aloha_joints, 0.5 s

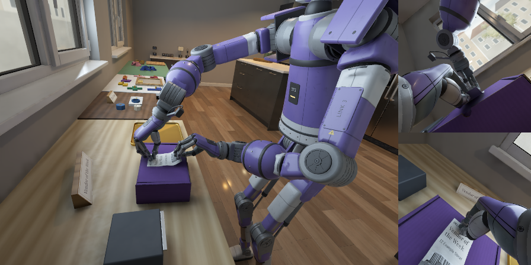R joints 86 16 -99 75 48 -54 70, 542 20 91, -15 6 -99, 98 13 -14, 0, tips 14 39 124, 21 48 125, 4 49 125, -12 51 122. L joints 36 24 -80 91 -78 -73 110, 449 20 100, 85 -2 -53, -53 3 -85, 0, tips 15 -41 123, 22 -52 125, 4 -53 125, -12 -47 121. Torso joints 496. Camera 535 592 461, -23 -87 -43, -97 21 10
[0.621, 0.418, -1.397, 1.589, -1.358, -1.273, 1.913, 0.00, 0.015, -0.041, 0.123, 0.022, -0.052, 0.125, 0.004, -0.053, 0.125, -0.012, -0.047, 0.121, 1.507, 0.276, -1.723, 1.307, 0.830, -0.944, 1.219, 0.00, 0.014, 0.039, 0.124, 0.021, 0.048, 0.125, 0.004, 0.049, 0.125, -0.012, 0.051, 0.122, 0.496]

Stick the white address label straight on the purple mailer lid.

[0.624, 0.419, -1.393, 1.595, -1.348, -1.268, 1.904, 0.00, 0.016, -0.047, 0.122, 0.021, -0.046, 0.123, 0.005, -0.051, 0.125, -0.013, -0.047, 0.121, 1.496, 0.269, -1.723, 1.290, 0.822, -0.932, 1.217, 0.00, 0.014, 0.043, 0.122, 0.022, 0.050, 0.125, 0.004, 0.049, 0.125, -0.012, 0.052, 0.122, 0.496]
